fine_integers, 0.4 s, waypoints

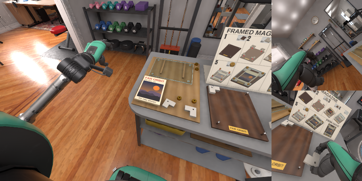R 479 -434 865, 6 14 -99, 98 -18 3, 46, tips 15 16 124, 23 77 125, 7 77 125, -10 40 59, -21 40 53. L 524 319 1013, 66 13 -74, -74 -3 -67, 57, tips 15 -11 124, 24 -83 125, 6 -83 126, -10 -40 66, -22 -39 60. Base. Head 19 42. Camera 130 28 1296, 61 25 -75, 33 -94 -4
47945,-43353,86535,-23487,-19655,-2147,4612,1479,1596,12427,2340,7687,12529,674,7730,12525,-958,3990,5887,-2117,3986,5326,52366,31855,101323,-18284,16900,-5704,5699,1535,-1082,12428,2371,-8274,12511,592,-8287,12566,-1019,-3994,6585,-2156,-3870,5964,0,0,0,3397,7386

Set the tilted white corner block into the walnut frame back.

46410,-39489,86381,-22122,-22226,-302,3112,1621,3787,12021,2239,6545,12332,641,6675,12291,-1055,4165,5589,-2109,4068,5190,52366,31865,101298,-18288,16903,-5705,5695,1528,-1109,12428,2374,-8278,12508,593,-8354,12555,-1024,-3986,6586,-2151,-3922,5980,2,-6,3,3398,7367
